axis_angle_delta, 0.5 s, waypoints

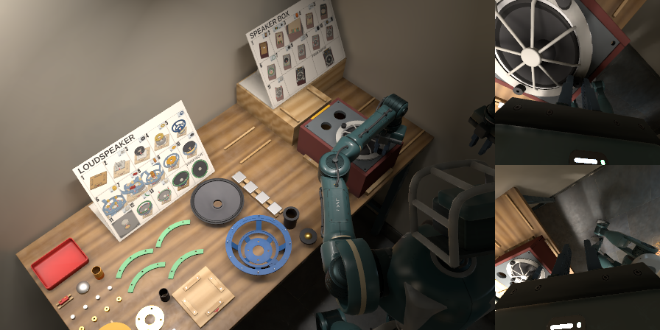R 409 -272 313, -1 -1 -100, -92 -40 1, 26. L 545 -46 164, -2 -1 -100, -51 -86 2, 17. Base. Camera -374 523 1430, 58 -7 -81, -13 -99 0

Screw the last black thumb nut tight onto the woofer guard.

right position: 0.0 0.0 0.0
left position: 0.0 0.0 0.1; rotation: 0.01 -0.02 1.00 0.7; gripper: 3.2
base: 0.0 0.0 0.0
